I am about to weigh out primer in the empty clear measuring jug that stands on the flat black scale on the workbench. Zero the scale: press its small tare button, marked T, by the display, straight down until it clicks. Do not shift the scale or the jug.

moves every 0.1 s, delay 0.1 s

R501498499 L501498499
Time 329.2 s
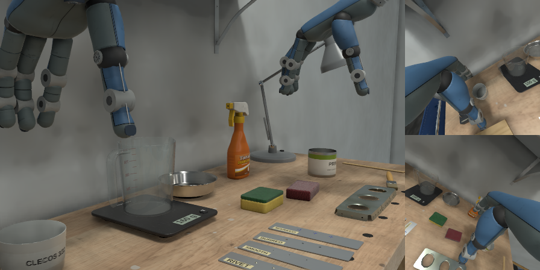C508 R567504492500600500419500559154t526483696i537667699m507668700r478668694e662363429 L452513387500600500581500441154t526517696i537333698m507332700r478331694e547379312

Rt511506502i500505498m500501500
Rt559542501i503524489m500514498r499506498
Rt592589479i506545473m500536493r498519493
Rt578627447i509552462m501554481r494546477 L501499499
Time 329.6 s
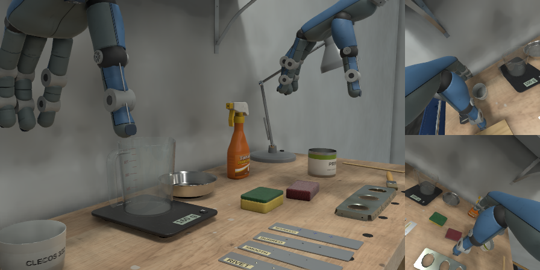C508 R567504492500600500419500559146t569507700i539681693m507678699r477672692e662363429 L452513387500600500581500441154t526517696i537333698m507332700r478331694e547379312

Rt513633427i506535471m501556468r494545474
Rt470593444m501529480r494535473
Rt471541477i501509491m500515486r497514487
Rt488509496i502505494m500502498r499505495
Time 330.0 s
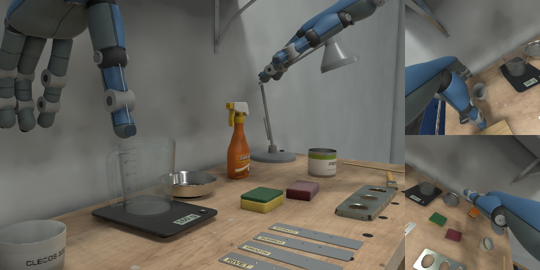C508 R566504492500600500419500559046t604657624i545721664m508737670r470725662e662363429 L452513387500600500581500441154t526517696i537333698m507332700r478331694e547380312

Rt495493510i503492507m500465523r501483515
Rt487482521i504479518m500373526r505410534
Rt474473524i504471520m501334464r510347490
Rt464471522i503474516m502380408r510365422
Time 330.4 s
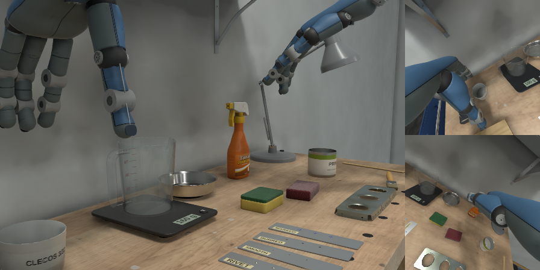C508 R567504492501600499419501559000t589647639i549703680m508644700r473662692e662364429 L452513387500600500581500441154t526517696i537333698m507332700r478331694e547379312

Rt472483508i501482509m501458417r506435406
Rt486496498i500488505
R501499499t497498498i499493502m500501491
Rt500497500i499495501r500501496
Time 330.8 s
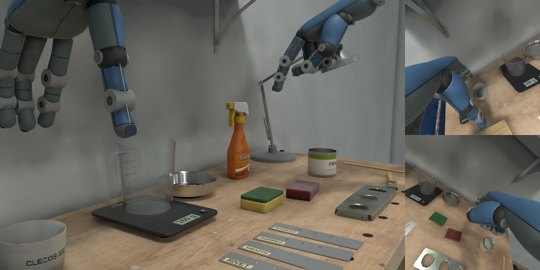C508 R567504492500600500419500559000t556628650i551679692m509564605r482560597e662363429 L453513387500600500581500441154t526517696i537333698m507332700r478331694e547379312

R497501494500499500500
R491504487500498500500
R482509476500497500500t499499500
R475514467500496500500
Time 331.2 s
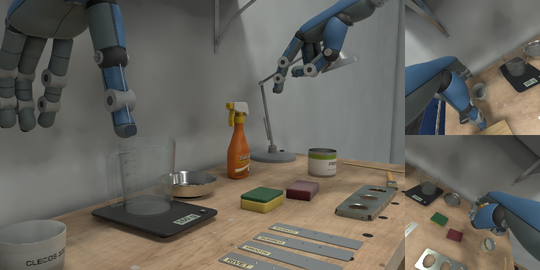C508 R565505490500600500418500558000t556624651i550675693m509565603r482561595e661364429 L453513387500600500581500441154t526517696i537333698m507332700r478331694e547380312

R469518460500495500500
R465521456501494501500
R463524455501494501500
R463526455500494501500
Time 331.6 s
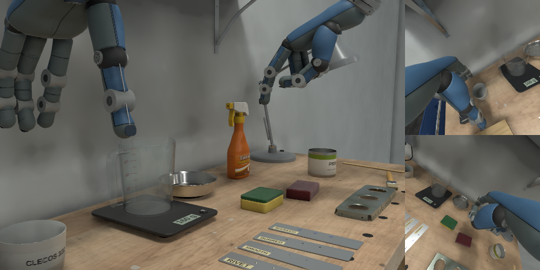C508 R554512478501600500415500553000t556624651i550675693m509565603r482561595e652366425 L452513387500600500581500441154t526517696i537333698m507332700r478331694e547380312

R464528456500494501500
R464530457499495501500
R464533458500495501500
R464536460500496501500
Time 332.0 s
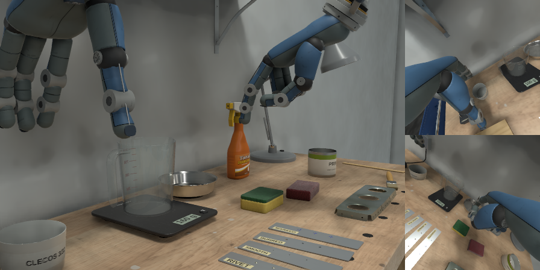C508 R542522463501600500412501548000t556624651i550675693m509565603r482561595e638371419 L452513387500600500581500441154t526517696i537333698m507332700r478331694e547379312

R466540463500496501500
R467544465500496502500
R471548470
R474550476500498502500
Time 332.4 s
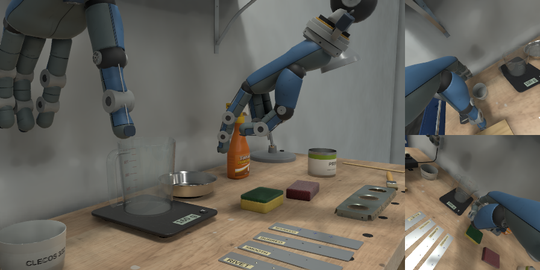C508 R530536451501600500410501544000t556624651i550675693m509565603r482561595e623381413 L452513387500600500581500441154t526517696i537333698m507332700r478331694e547379312

R480549483
R485545490500499502500
R490537495
R495528499
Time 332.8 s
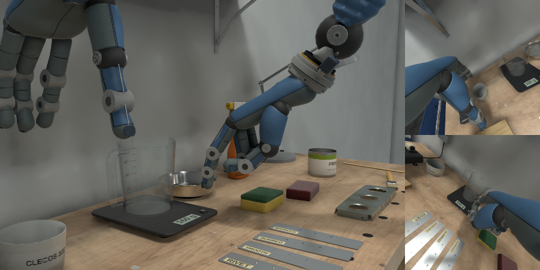C508 R522553445502600500409501542000t556624651i550675693m509565603r482561595e611393411 L452513387500600500581500441154t526517696i537333698m507332700r478331694e547379312

R498517501
hold
hold
R501499501
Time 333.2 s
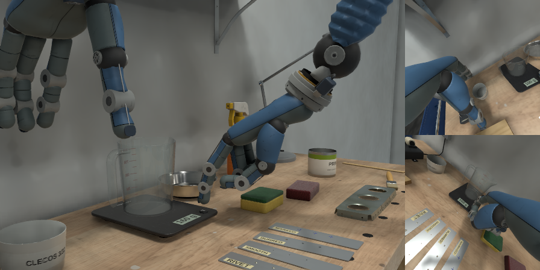C508 R521559445500600500409500542000t556624651i550675693m509565603r482561595e607399412 L452513387500600500581500441154t526517696i537333698m507332700r478331694e547379312

hold
hold
hold
hold
R503497500
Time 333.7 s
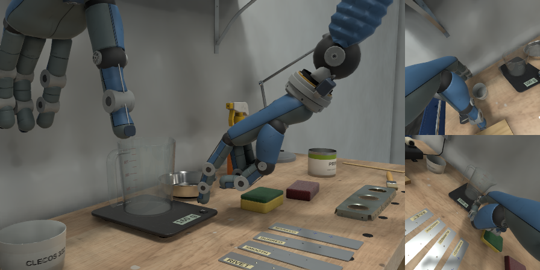C508 R521559445500600500409500542000t556624651i550675693m509565603r482561595e606400412 L452513387500600500581500441154t526517696i537333698m507332700r478331694e547379312

hold
R503497501
hold
R502498501
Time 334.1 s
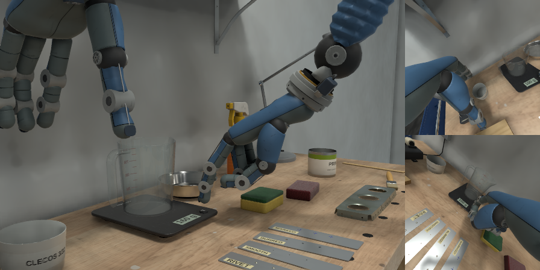C508 R521559445500600500409500542000t556624651i550675693m509565603r482561595e607399412 L452513387500600500581500441154t526517696i537333698m507332700r478331694e547379312

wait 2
R501499500
R501501500
R501503500
R501505500
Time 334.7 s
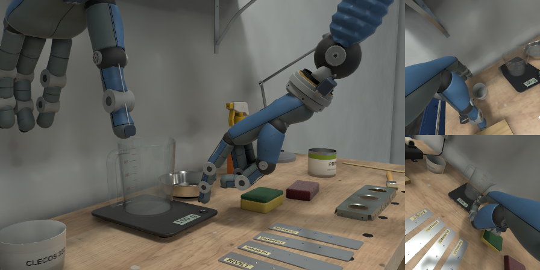C508 R521559445500600500409500542000t556624651i550675693m509565603r482561595e607399413 L452513387500600500581500441154t526517696i537333698m507332700r478331694e547379312

R501505500
R501505500
R501505500
R501505500
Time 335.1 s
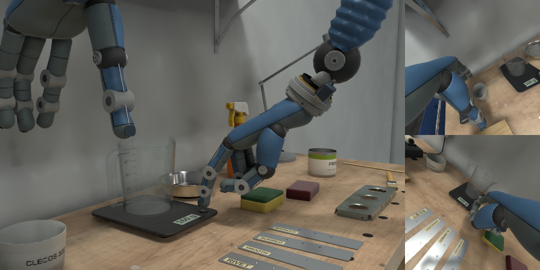C508 R521562445500600500409500542000t556624651i550675693m509565603r482561595e606401413 L452513387500600500581500441154t526517696i537333698m507332700r478331694e547379312

R501504500
R501503500
R501503500
R502503500
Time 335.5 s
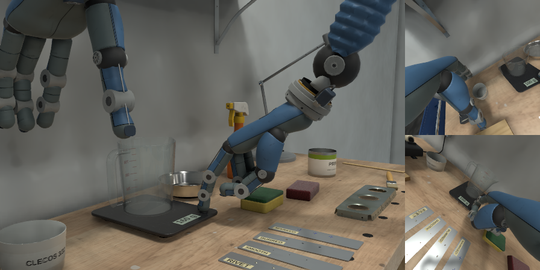C508 R521563445500600500409500542000t556624651i550675693m509565603r482561595e605402413 L452513387500600500581500441154t526517696i537333698m507332700r478331694e547379312

R502504500
R502504500i501500501
R502504500
R502498500i501501500
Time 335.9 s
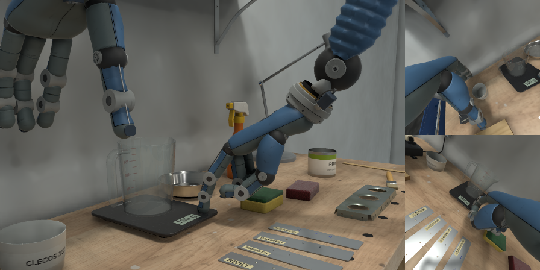C508 R521564445499600501409499542000t556624651i550675694m509565603r482561595e604403414 L452513387500600500581500441154t526517696i537333698m507332700r478331694e547379312

hold
hold
Ri500501500
hold
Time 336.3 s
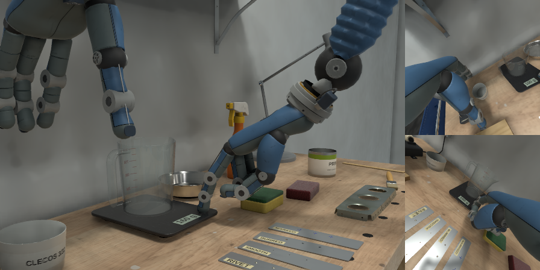C508 R521564445499600500409499542000t556624651i550675693m509565603r482561595e604403414 L452513387500600500581500441154t526517696i537333698m507332700r478331694e547379312

hold
R502490500
R503479499i500501499
R508463499
R515451497
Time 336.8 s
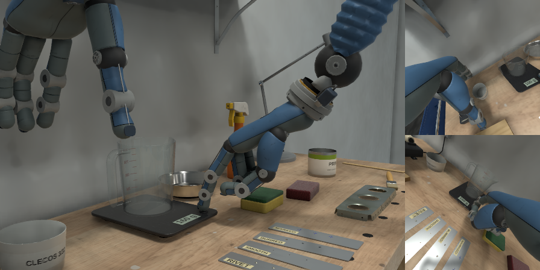C508 R521562445499600500409499542000t556624651i550676693m509565603r482561595e605401413 L452513387500600500581500441154t526517696i537333698m507332700r478331694e547379312

R525444496i500499500
R533443494
R541447493
R545452492
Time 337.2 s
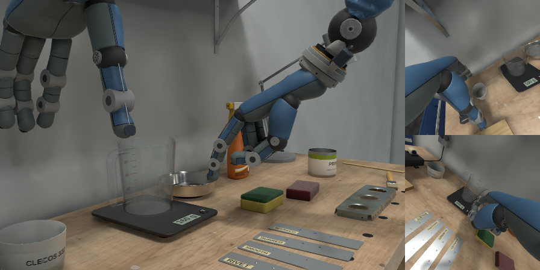C508 R527545444499600501409498542000t556624651i550675693m509565603r482561595e616387409 L452513387501600500581499441154t526517696i537333698m507332700r478331694e547379312

R548458491
R547464491
R541472492
R532480494
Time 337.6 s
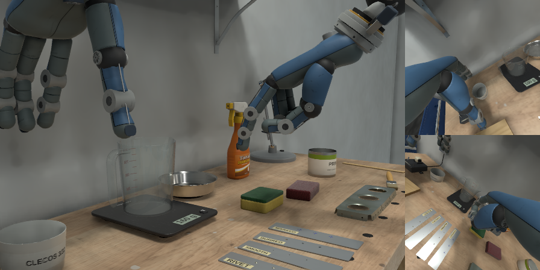C508 R542530441498600501409497542000t556624651i550675693m509565603r482561595e631373406 L452513387501600500581499441154t526517696i537333698m507332700r478331694e547380312

R520488497
hold
hold
hold
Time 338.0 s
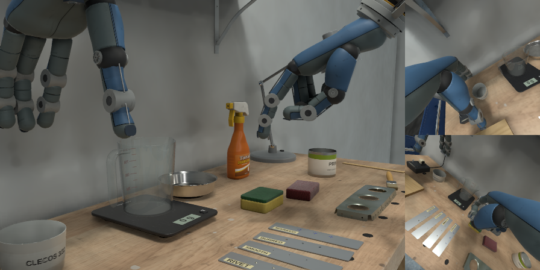C508 R550525440498600501409498542000t556624651i550675693m509565603r482561595e638368406 L452513387500600500581500441154t526517696i537333698m507332700r478331694e547380312

hold
hold
hold
hold
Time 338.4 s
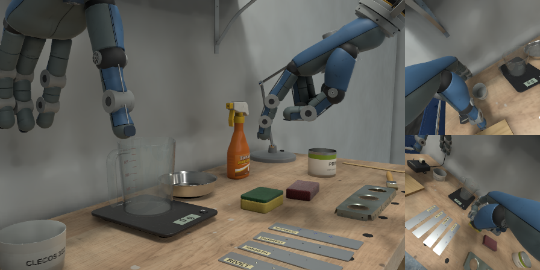C508 R550525440500600500409500542000t556624651i550675693m509565603r482561595e638368406 L452513387500600500581500441154t526517696i537333698m507332700r478331694e547380312

hold
hold
hold
hold
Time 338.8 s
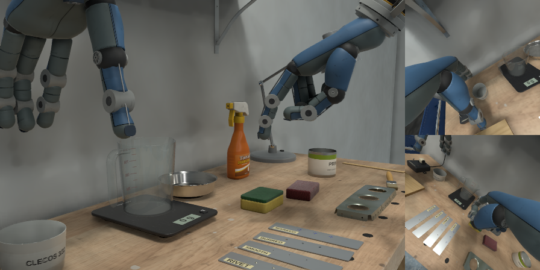C508 R550525440500600500409500542000t556624651i550675693m509565603r482561595e638368406 L452513387500600500581500441154t526517696i537333698m507332700r478331694e547380312

hold
hold
hold
hold
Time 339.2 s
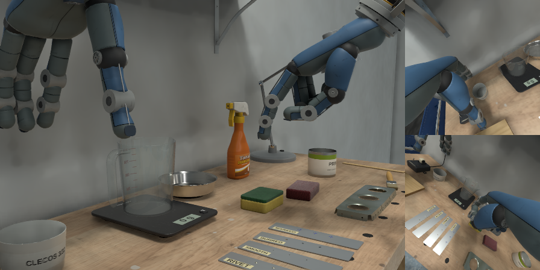C508 R550525440500600500409500542000t556624651i550675693m509565603r482561595e638368406 L452513387500600500581500441154t526517696i537333698m507332700r478331694e547380312

done
